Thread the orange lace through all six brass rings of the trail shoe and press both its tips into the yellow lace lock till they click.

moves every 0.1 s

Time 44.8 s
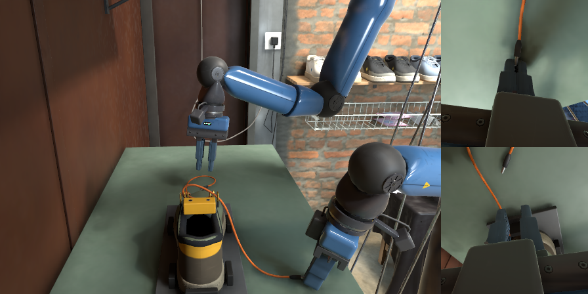C519 R489590459492599491598506483018e568550487 L538606377472595512539500592003e630556395

R500520525504538493500
R501519521503533494500
R500516516503526496500
R500511511503518497500
R500506507501511498500 L500500499500500500515
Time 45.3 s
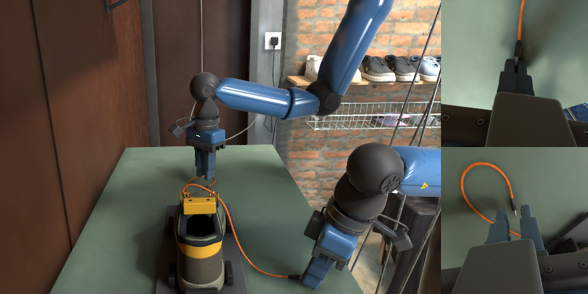C519 R489599469499600500576500435018e566550489 L537606377471595512539500592003e630556395

hold
hold
hold
hold
hold
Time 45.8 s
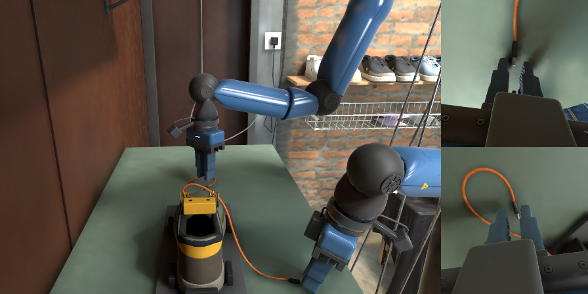C519 R489600470500600500572500431018e566550489 L537606377471595512539500592018e630556395

hold
hold
hold
hold
hold
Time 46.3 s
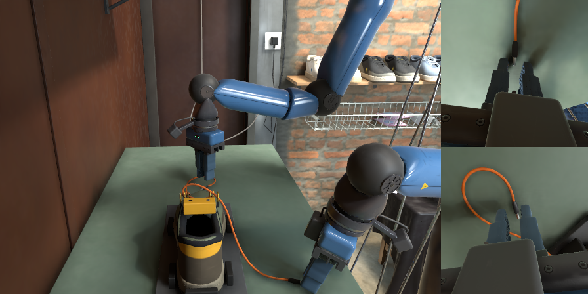C519 R489600470500600500572500431018e566550489 L537606377471595512539500592018e630556395

hold
R502504502500498500500
R504509504500497500500
R504513504500496500500
R503515503500495500500
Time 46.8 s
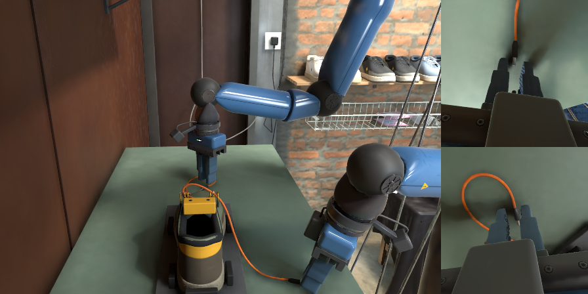C519 R490603471500600500575500434018e568551490 L537606377471595512539500592018e630556395

R502513502
R501509501
R500505500
hold
hold
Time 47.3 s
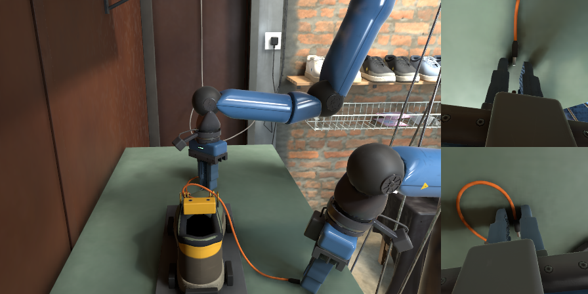C519 R491608472500600500577500436018e568551490 L537606377471595512539500592018e630556395

R500500500500500500482
hold
hold
hold
hold
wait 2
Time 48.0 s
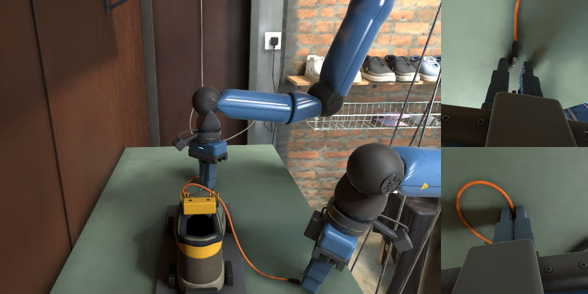C519 R491608472500600500577500436006e568551490 L537606377471595512539500592018e630556395

hold
R500491497 L498495501501498500500
R500481494500498500500 L496489501502496501494
R500477491499488501500 L492481501505493501500
R501479489497476501500 L488475501507490501500
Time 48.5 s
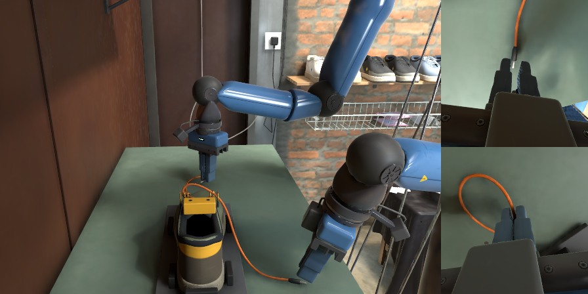C519 R491600469499600499584500446006e568551489 L535600378469594515531495595012e628556395

R501484489495466500500 L485469501509487501500
R500488490495459500500 L482465502510486502500
R500491491494457501500 L480464503510485502500
R500492490494457501500 L479464504510485502500
R500492490494457503500 L479466504510486502500
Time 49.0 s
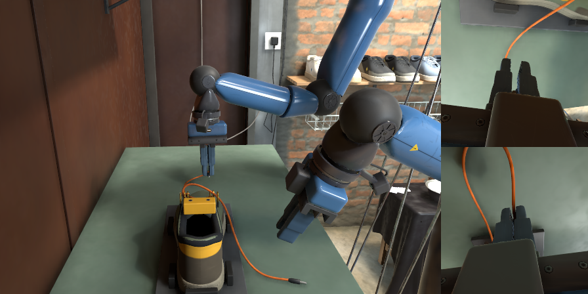C519 R491594463503599489598500521006e566550489 L524581379460589522505478597012e619557392

R501491489493457505500 L479470504509488502500
R501490489492457505500 L480477504507491501500
R501490489493457505500 L481483505506494500500
R500491488493457506500 L481487506505498499500
R500493488492457507500 L481490508504500499500
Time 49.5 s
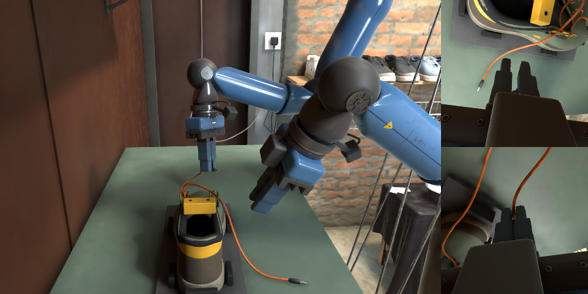C519 R492589457506597478551516585006e564549488 L513571381457586527493467594012e607556388

R501493488492458508500 L481492510504500499500
R501493488491458510500 L481492510504500499500
R501493488491458510500 L481493510503501499500
R501493488491458510500 L481494510503501499500
R501494487491459512500 L480496508504501499500
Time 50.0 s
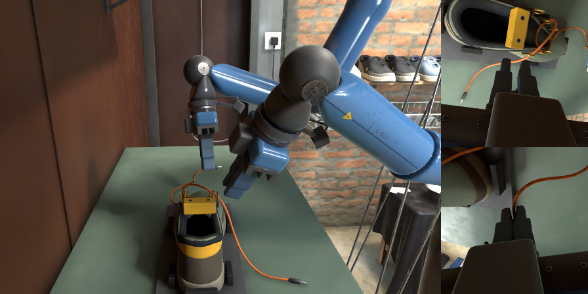C519 R492585450510594468472533590006e562548488 L503567387459585534493461592012e596554385

R501495487491460513500 L480498505504501498500
R501495487490460514500 L478499503503502496500
R500495488489460515500 L476499501501503494500
R500496488489460515500 L475499499500504491500
R500496487489460516500 L474500498500505490500
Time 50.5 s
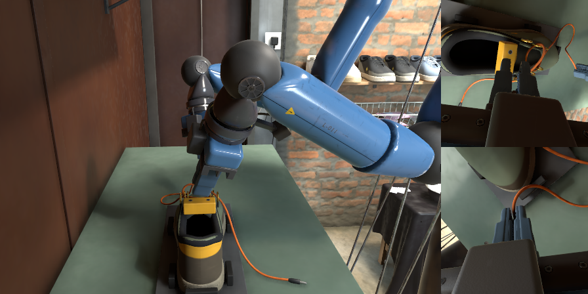C519 R493583443513590458411530536006e561547487 L490567387472588539494458591012e580549382

R500496486489460516500 L476500498501505489500
R501496486490461516500 L480500500501505489500
R502496487489462518500 L485499502500505490500
R502497487488463519500 L491500505499504491500
R501497488487463520500 L494503509497503492500
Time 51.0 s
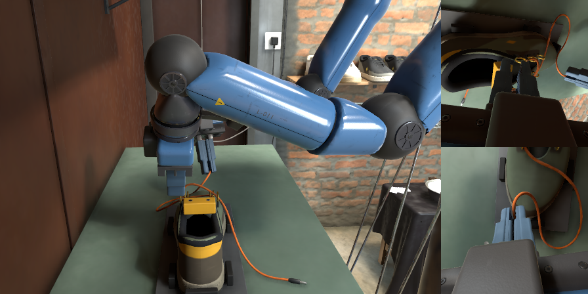C519 R493581435518585450408497462006e559546486 L481568389493591541493459591012e561537379

R501497487487463521500 L495506512495503492500
R501498487487464521500 L495509515495503492500
R501498486486464521500 L494512516495503491500
R500497482486463520500 L494513517496503492500
R500498479487463518500 L495513517496503493500
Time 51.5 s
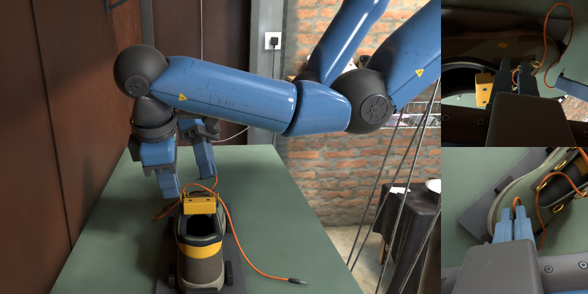C519 R493580427524579443461454420006e556544484 L477574397510594533493468594012e551529384

R499497475488466513500 L496513514496502494500
R498497473489470509500 L496511513497502495500
R497498477492477506500 L497508510498501496500
R498498484495485504500 L499505506499501497500
R499498492497492502500
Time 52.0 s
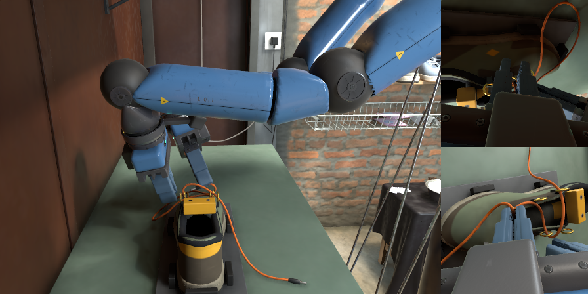C519 R492579415540574445504439421006e544535476 L476579402519594529493472596012e545522388

L500499501
L500499501
R501500501
hold
hold
R500501499
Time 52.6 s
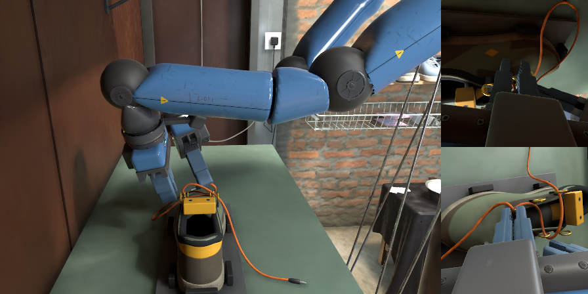C519 R493579415540573445505438421006e544534476 L476579403519594529493472596012e544522388

R500503498
R500503497500500501500
R499503497 L500500500499500500500
R497503498 L500501501497500499500
R495502498 L499502504496500498500
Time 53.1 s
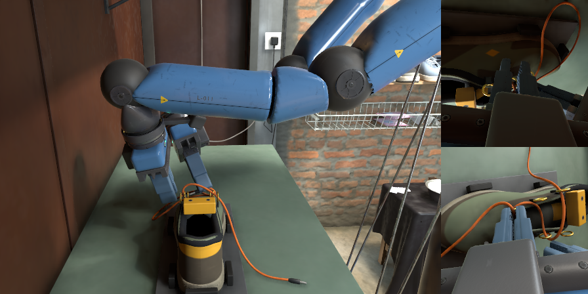C519 R492581414540574445506438421006e543533475 L476579403520594527493474596012e544521389

R494502498500503504500 L498505507495500497500
R494503497500506508500 L498506508494501497500
R495505496500509511500 L499505509495501498500
R496504496499511514500 L500504510497500499500
R497503497499511515500 L503504511
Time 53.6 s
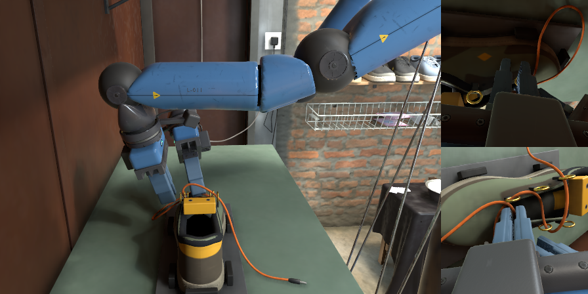C519 R489583412520578441506439421006e551540477 L475582407524595519493483598012e540515393

R498502498499510513500 L505504512
R499501498499507508500 L507504509
L507504506
R499500500 L506504503
L505504501
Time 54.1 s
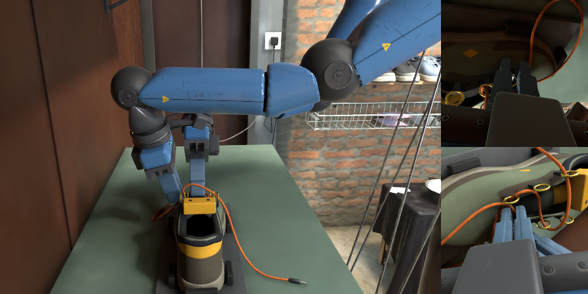C519 R488584411504579439505439421006e559545479 L478584411524595519493483598012e543520396

hold
hold
L501499500500500500488
hold
L500500500
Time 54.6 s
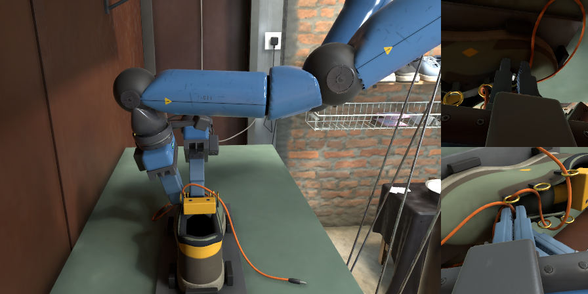C519 R488584411504579439505439421006e558545479 L479585412524595519493483598012e544521395

hold
hold
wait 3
R500500501500500500510
R500500501500500500507
hold
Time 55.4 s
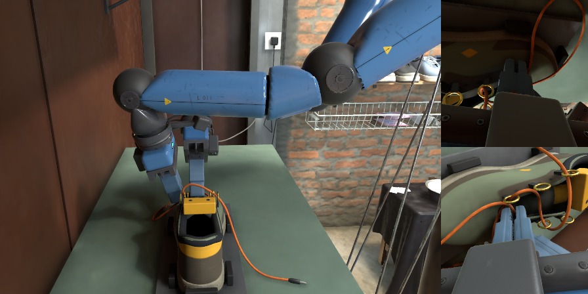C519 R488584411505579439506439421008e558545479 L479585412524595519493483598003e544521396

hold
hold
hold
R500497502500500501500 L499499501
R500493505500501502500 L495499501500502502500
R499490507500503503500 L491498501500503503500
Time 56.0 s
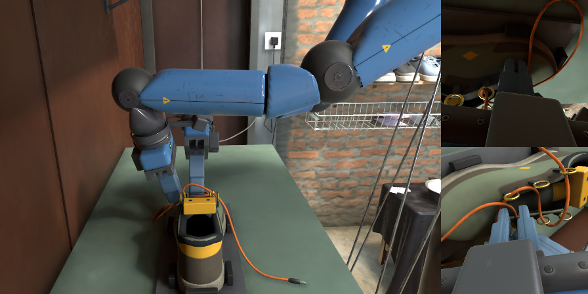C519 R488582413502579439506439421013e559545480 L477585412523596518495483598003e543520396

R498490508500504504500 L487497501499503504500
R494492506500503505500 L484496501499503505500
R487495502499503505500 L484496502500504505500
R483499499500503504500 L486496502500503504500
R481501498500503503500 L489496502500502503500
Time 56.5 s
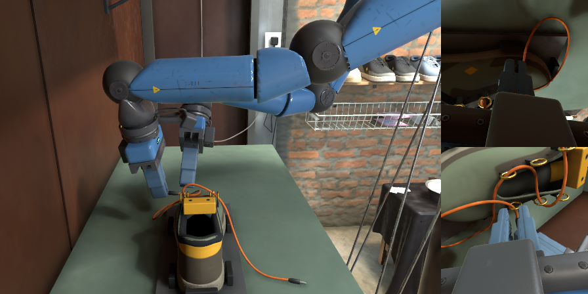C519 R482579415492578439506439421013e560546481 L469583412517597516502483599003e538513397

R483502497 L493497501500501502500
R489504496
R495505495
R499506495
R500505496
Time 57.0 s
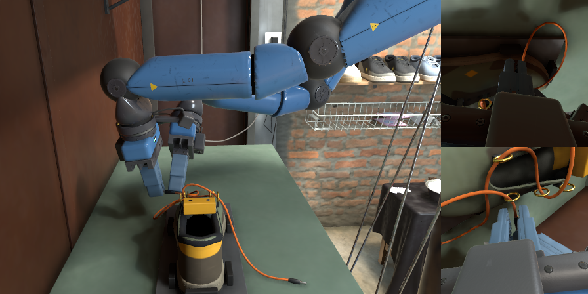C519 R477582412491578438505439421013e556543479 L468582413516597516503483599003e537511397

L500500500
R500500499
hold
hold
R501500500500500500487
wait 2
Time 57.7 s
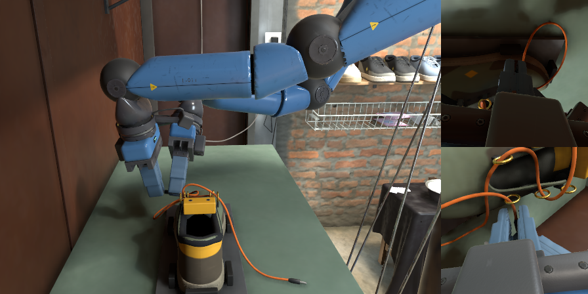C519 R477583412491578438505438421008e556543479 L468582413516597516503483599003e537511397

hold
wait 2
L501499500500501500510
L501499500500501500509
hold
hold
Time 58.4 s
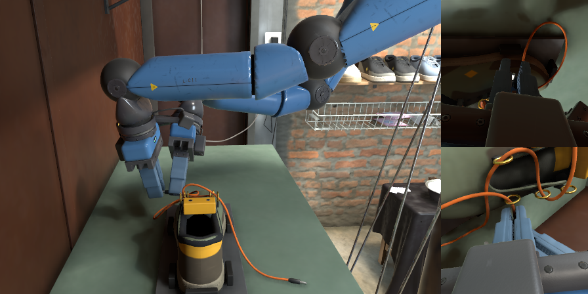C519 R477583412491578438505439421006e556543479 L468582413516597516503483599012e537511397

L499498499503500501500
R500499500 L497495497507499502500
R499499504499501497500 L497492494510499503500
R497498512498504491500 L498490493511498504500
R493498524497508485500 L502490490509497504500
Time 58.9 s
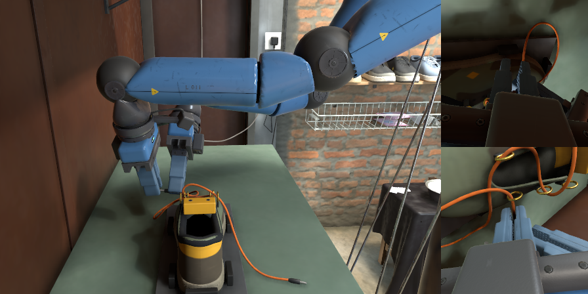C519 R477582414494578437499437422006e555543480 L467579410511595529503471596012e540516392

R488498536497511479500 L505488486506496504500
R484500547498514479500 L509487482504496504500
R481500555500518484500 L511487478503496504500
R479502560502519488500 L513487476502496503500
R478502561503518489500 L515487474502496503500
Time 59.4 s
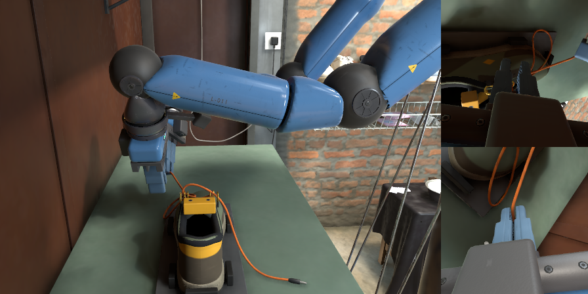C519 R467583440501577436458442430006e546538490 L472572400501593536498464593012e550529385

R477502561503518490500 L516488475503497503500
R476503561503518491500 L516490477503497503500
R476504561504517491500 L515493481503496504500
R476504561504518490500 L514496485502495504500
R476504559503520489500 L516497490502495506500
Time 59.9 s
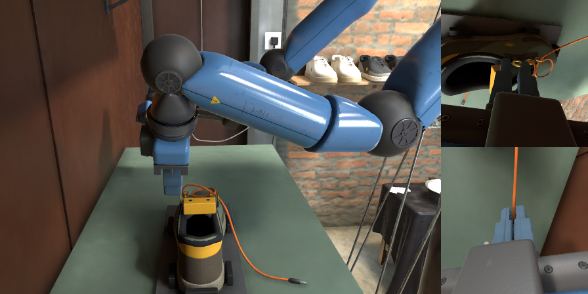C519 R453585474495581442427457447006e536530502 L480567388491591541494459591012e561537380

R477503556503522487500 L519498494501495508500
R481502545504522487500 L523500497500495510500
R487501528504520489500 L527500499499495511500
R493500509503518490500 L528500500499495512500
R497497493501518490500 L526499501500495511500
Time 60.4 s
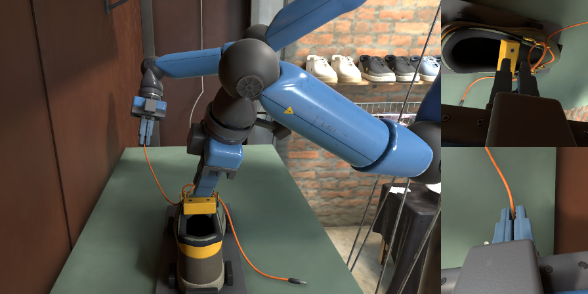C519 R444586493492585448405479479006e525516510 L493567387469587538493458591012e582550382

R500495475499519489500 L522500503499496510500
R501492456498521488500 L517501505496497508500
R501490443497523487500 L513504507495497506500
R502490437497524486500 L511507508494497506500
R504491436497523485500 L510510509494498506500
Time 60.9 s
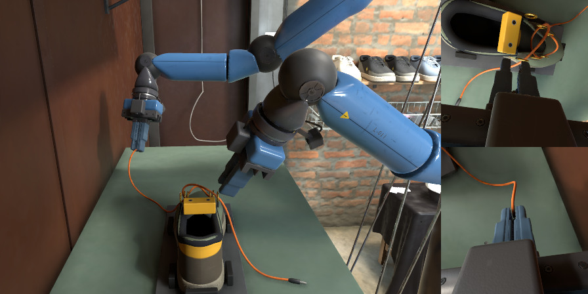C519 R445582469491586450402502520006e529523498 L502568390454584529493464593012e599555387

R508491435497522485500 L509510511494499505500
R512493436496521485500 L507510511494498504500
R516495437496520485500 L506511511495498504500
R520495438497519486500 L504509509496499504500
R525495440497519486500 L503506506
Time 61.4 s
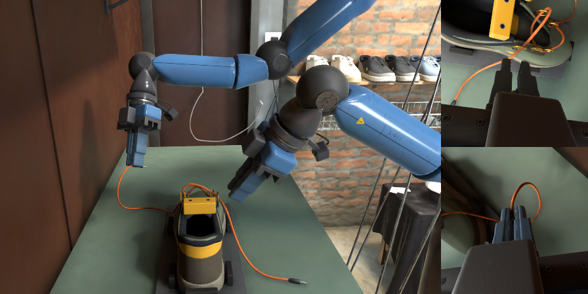C519 R453578434495585448422529555006e533526482 L506574396446582519493473596012e611557390

R529495445496522485500 L502503503499500501500
R533495453495525484500
R536496466494529485500
R538497481492533489500
R538497490492533492500
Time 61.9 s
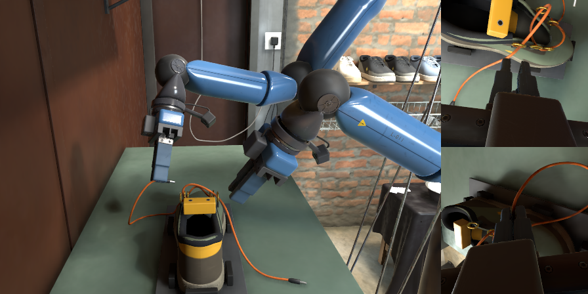C519 R471576412489582444468551580006e551539477 L506575396446582518493474596012e612557391

R537497491493531493500
R532498490494526495500
R523501489496515499500
R513503489498505502500
R505502494
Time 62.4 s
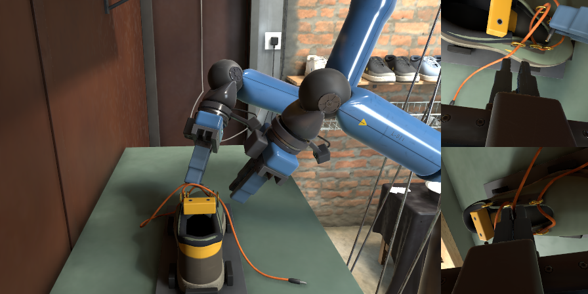C519 R486575407472578443501559581006e569550480 L506575396446582518493474596012e612557391

R501500498499500500500
hold
hold
hold
R500501500
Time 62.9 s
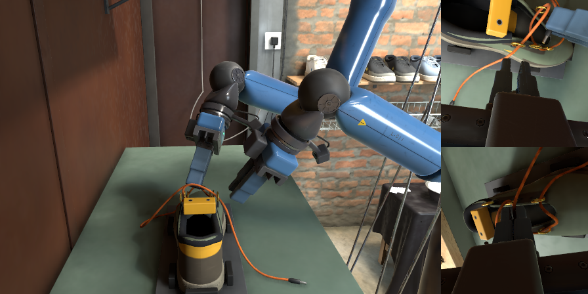C519 R486576407472577443501560580006e570550480 L506575397446582518493474596012e612557391

R500503499
R501504498
R502504497 L500500501
R504503498500500501500 L501501502
R506501498500500500500 L501502504
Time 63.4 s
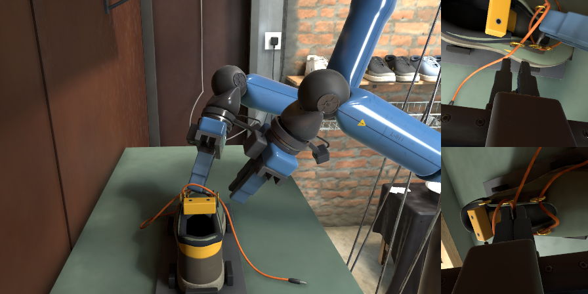C519 R488578405472577443501560580006e571550480 L506575397446582518493474596012e612557391

R507501498501497497500 L501503507
R506503497502493494500 L501504509500499500500
R505504497503490491500 L499505509
R504503497503489489500 L497505510
R504502498503488489500 L494506511
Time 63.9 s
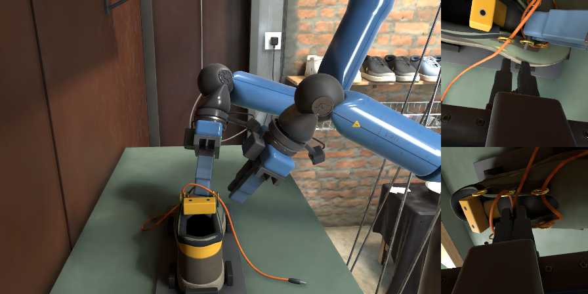C519 R491579404492582443497556582006e564547477 L505578402446582518492474596012e613557391

R504502498503489489500 L492506511
R502500499502493493500 L492506508
L493505505
L493503502
L494501501
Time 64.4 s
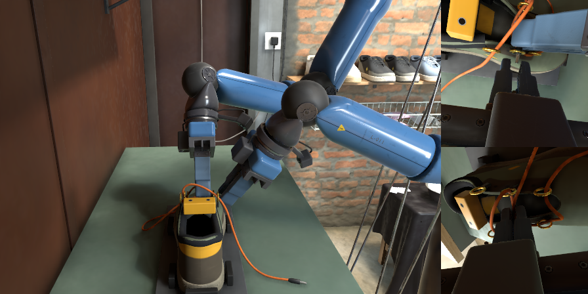C519 R491579404504584445494555583006e558543474 L501581405446582518492474596012e609557391

L497501500
R500500500
hold
L501499500500500500488
hold
hold
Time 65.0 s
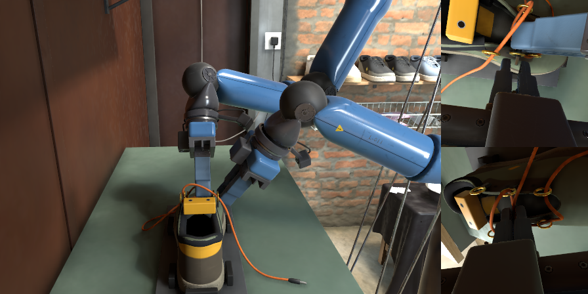C519 R491579404504584445494555583006e558543474 L501581405445582518492474596012e609557391

L500500500
hold
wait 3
R501500500500500500510
R501500500500500500507
hold
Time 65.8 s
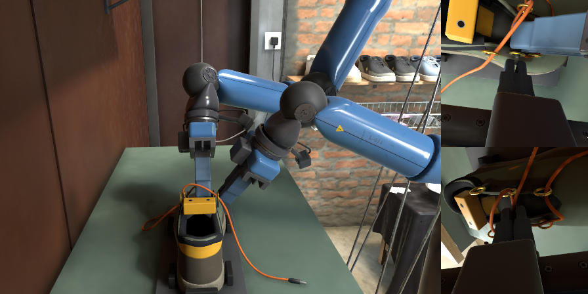C519 R491580403504584445494555583007e558543474 L501581405446582518493474596003e609557391

hold
R500499500
hold
R500497502 L502500501
R500492505 L505500501
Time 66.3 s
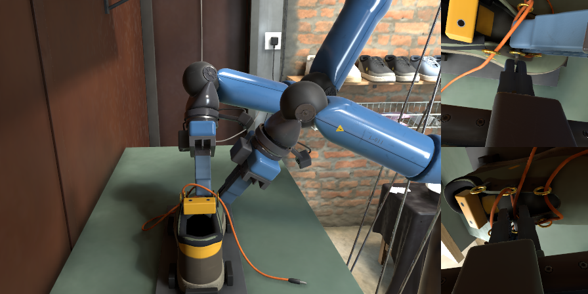C519 R491579404504584445494555583013e558543474 L501581405446582518492474596003e609557391

R501490507 L509499501
R502490507 L514499501
R507492505 L516498502
R513495504 L516497502
R518498502 L514497502
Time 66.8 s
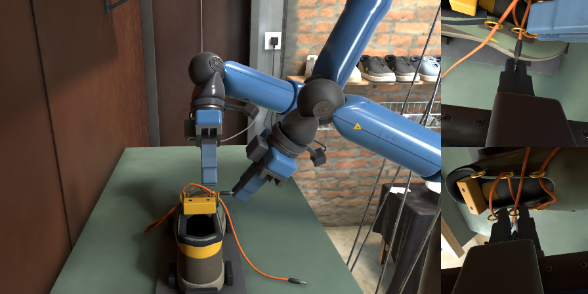C519 R495575407503584445494555583013e560545476 L509580406445582518492474596003e616557391

R519500500 L511497503
R517503499 L506497502
R512505498
R506506496 L500500500
R502507495
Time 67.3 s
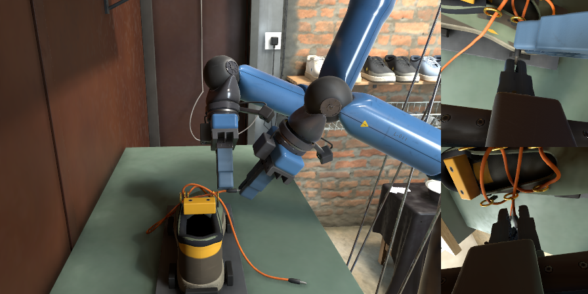C519 R502577406504584445494555583013e566548478 L511579407446582518492474596003e618557391

R501506496 L500500500
R500503498
hold
hold
R500500500500500500487
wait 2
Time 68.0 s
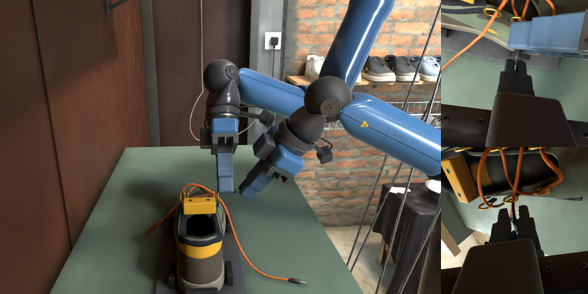C519 R502578405504584445494555583013e566548477 L511579407446582518492474596003e618557391

hold
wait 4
L500500500500500500510
hold
hold
hold
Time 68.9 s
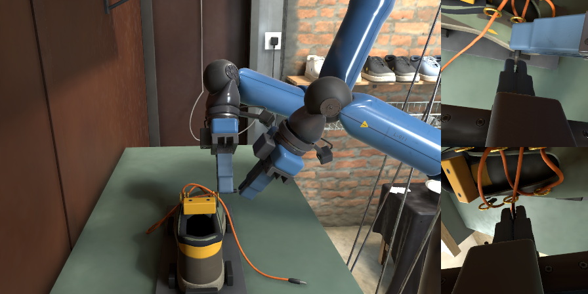C519 R502578405504584445494555583006e566548477 L511579407445582518493474596011e618557391

hold
hold
L503499499
L507497498503500501500
R502499506500497502500 L508495495505500500500
R504498515498492505500 L507493492505501499500
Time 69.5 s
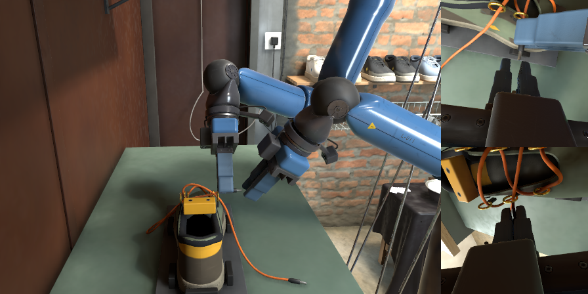C519 R502578406504584445492555583006e567548478 L513578406445581521492470595013e621557391

R505499527497486509500 L503491489505501498500
R507499539497480514500 L497489486504501497500
R510500549498475518500 L491488483503502496500
R512502557501474519500 L486486481503502496500
R512503562503474520500 L483485479503501496500
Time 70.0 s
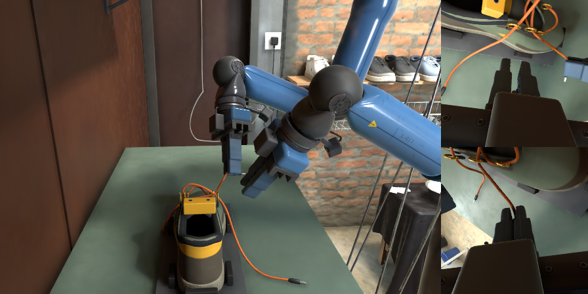C519 R506578429502582443447549569006e576553489 L511572397450582529493463593013e612557390

R513504563504474520500 L481486479502501495500
R514505563504473521500 L479489482503502495500
R514506562504472522500 L478492485504502495500
R514505554504472522500 L477495489503503494500
R513504541505473522500 L475497493502504492500
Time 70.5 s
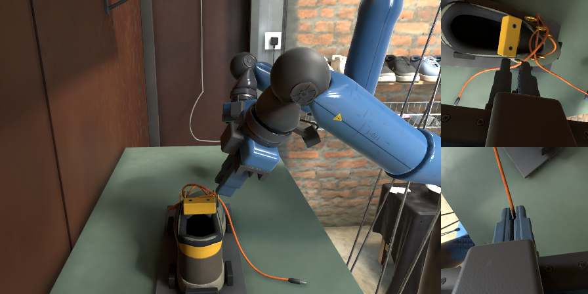C519 R513580462496585447406515532006e591556497 L499567388460584536493458591013e592553385

R510503526504477518500 L473499498501505490500
R506502511503483513500 L471500500500505488500
R505499497502484511500 L471501501500506487500
R507496485502481512500 L473500501501506487500
R509493469503477514500 L478500501501505488500
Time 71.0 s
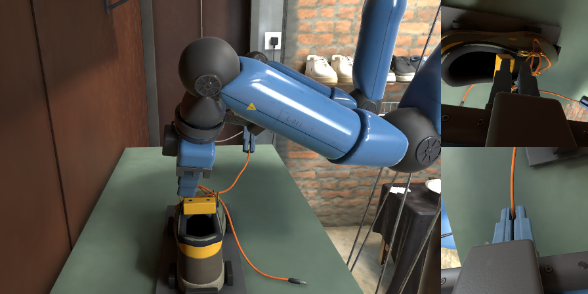C519 R517580466492586449401487495006e598557497 L484567388484590541493458590013e567541380

R510489452503473516500 L484500499501505489500
R509488442504470516500 L488502498502506489500
R505489438505469515500 L489504497503505489500
R498491436507470513500 L490506497503505490500
R492493435508472512500 L491506498502505491500
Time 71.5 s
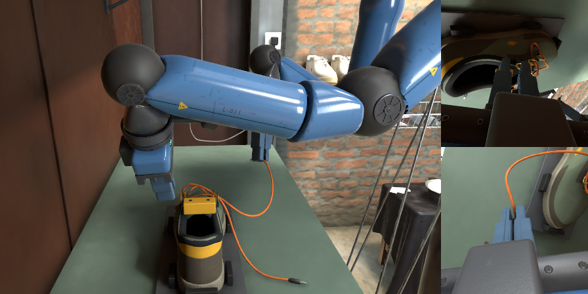C519 R521575436494589454426465442006e590556493 L477569387508589546493455589013e550526376

R487494438509472511500 L493505498501504493500
R482494442510470512500 L496503499501502495500
R478493452506467510500 L498501499501501497500
R474494468499464505500
R469495482493463501500 L500500500
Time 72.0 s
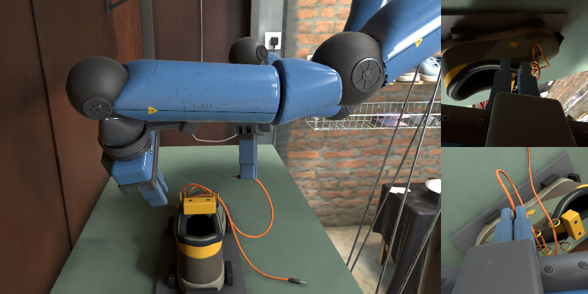C519 R511572408503593463480464409006e569548474 L474571386517586547493453588013e542516375

R464496488491463499500
R464497489491467499500
R468499489493475499500
R474501490495485499500
R480503490497494499500
